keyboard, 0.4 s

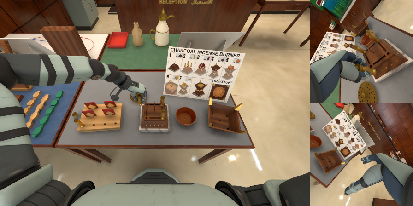R 472 239 178, 0 100 0, 0 0 100, 81, tips 13 -11 103, 20 89 104, 5 90 105, -9 34 55. L -76 501 369, -1 100 0, -99 -1 -17, 13, tips 12 -23 104, 20 -49 105, 5 -50 106, -8 -36 47. Base. Head 0 55. Camera 657, 0 82 57, 100 0 0

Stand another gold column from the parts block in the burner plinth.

R> d1 L> d27 f7 w9 x13
